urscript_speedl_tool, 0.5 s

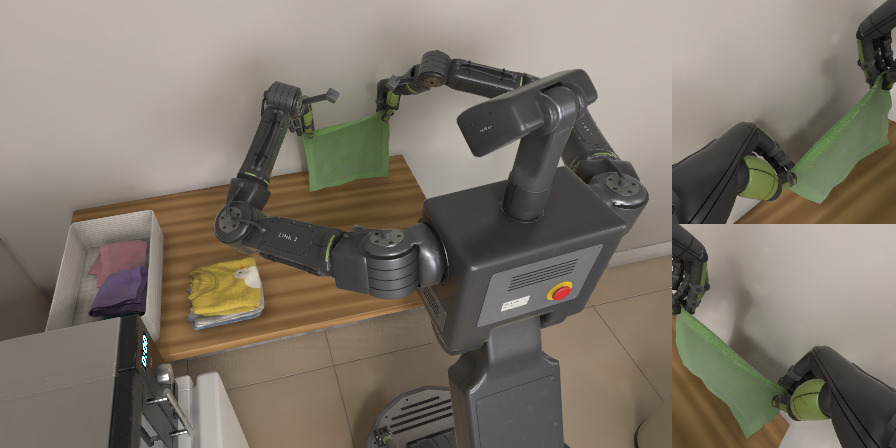R 103 716 1128, -18 98 6, -53 -15 84, 0, tips 16 40 125, 21 53 126, 3 50 126, -12 47 121, -27 49 109. L -94 717 1063, 13 98 16, 5 15 -99, 0, tips 16 -38 125, 21 -53 126, 4 -53 126, -12 -47 122, -28 -49 109. Base. Camera 1863, -2 71 71, 100 3 0

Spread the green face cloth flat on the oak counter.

speedl(in_tool([0.007, -0.066, 0.066, -0.10, 0.01, -0.07]), a=5) # right
rq_move(254) # right
set_thumb([0.000, 0.000, 0.000]) # right
set_index([0.000, 0.000, 0.000]) # right
set_middle([0.000, 0.000, 0.000]) # right
set_ring([0.000, 0.000, 0.000]) # right
set_little([0.000, 0.000, 0.000]) # right
speedl(in_tool([0.005, 0.065, 0.065, 0.10, 0.01, 0.06]), a=5) # left
rq_move(255) # left
set_thumb([0.000, 0.000, 0.000]) # left
set_index([0.000, 0.000, 0.000]) # left
set_middle([0.000, 0.000, 0.000]) # left
set_ring([0.000, 0.000, 0.000]) # left
set_little([0.000, 0.000, 0.000]) # left
set_base([0.000, 0.000, 0.000])
